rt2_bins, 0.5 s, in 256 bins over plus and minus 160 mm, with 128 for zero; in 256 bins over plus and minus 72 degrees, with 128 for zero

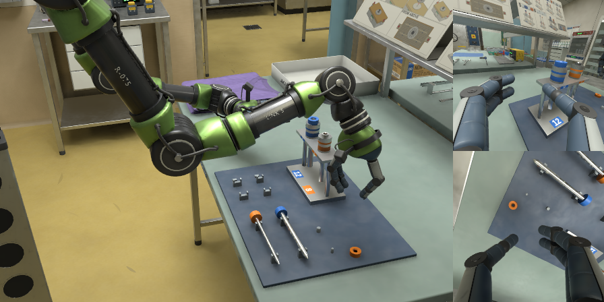R 575 -427 147, 0 1 -100, -35 94 1, 33, tips 0 -25 145, 12 24 147, -12 24 147. L 664 -64 157, 69 -72 0, -72 -69 0, 45, tips 0 31 145, 12 -30 146, -12 -30 146. Base. Camera -81 -1025 735, 43 75 -50, 86 -51 -2

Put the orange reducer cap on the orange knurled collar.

0 115 99 80 128 128 119 188 128 128 128 128 128 128 128 128 128 128 128 128 128 128 128 164 128 128 128 128 128 128 128 128 128 128 128 128
